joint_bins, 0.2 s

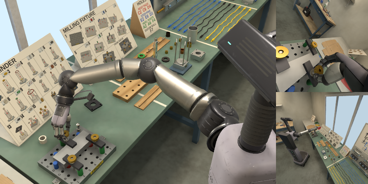R joints 113 56 46 56 -28 -67 -79, 560 -351 950, 0 0 -100, 49 87 0, 22, tips 12 22 104, 20 56 105, 5 57 105, -8 36 47. Torso joints 752. Base. Camera 423 474 1819, -12 -75 -65, -99 17 -1

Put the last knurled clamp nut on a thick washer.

126 128 128 128 129 130 127 21 128 128 128 128 128 128 128 128 128 128 128 128 128 128 128 128
